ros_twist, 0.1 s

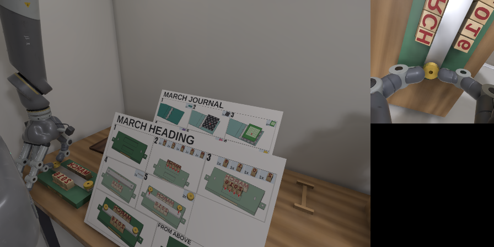R 273 418 843, 0 0 -100, -86 -50 0, 19, tips 0 -24 158, 30 125 157, 0 18 160, -30 121 160. Base. Camera 159 -292 1265, 67 62 -42, 69 -73 2

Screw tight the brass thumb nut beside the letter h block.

twist: {linear: {x: 0.000, y: 0.006, z: -0.009}, angular: {x: -0.01, y: 0.00, z: -0.25}}
gripper: {position: 0.003}
thumb: {thumb_x: 0.000, thumb_y: 0.045, thumb_z: -0.030}
index: {index_x: 0.000, index_y: -0.050, index_z: 0.040}
middle: {middle_x: 0.000, middle_y: -0.082, middle_z: -0.040}
ring: {ring_x: 0.000, ring_y: -0.032, ring_z: 0.032}
cmd_vel: {linear: {x: 0.000, y: 0.000}, angular: {z: 0.00}}
